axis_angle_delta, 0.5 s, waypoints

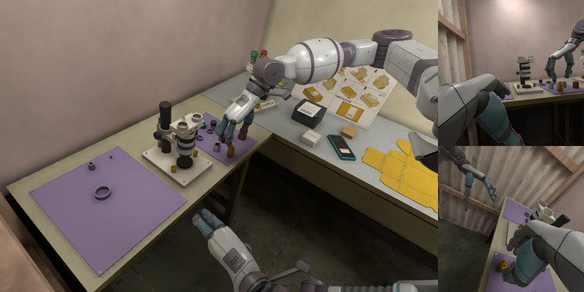R 558 -310 88, 0 -1 -100, 49 87 -1, 42, tips 21 27 153, 34 89 155, 9 89 155. L 458 18 31, 32 -60 -73, -89 9 -46, 119, tips 21 14 152, 30 -130 154, 6 -130 154. Base. Camera 402 366 636, 22 -72 -65, -91 -39 13

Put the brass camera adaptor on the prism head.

right position: 0.0 -0.1 -5.1; rotation: 0.00 -0.02 -1.00 0.5; thumb: 0.0 0.2 0.0; index: 0.0 -0.1 0.0; middle: 0.0 -0.2 0.0
left position: 0.0 0.0 0.0; thumb: 0.0 0.0 0.0; index: 0.0 0.0 0.0; middle: 0.0 0.0 0.0
base: 0.0 0.0 0.0
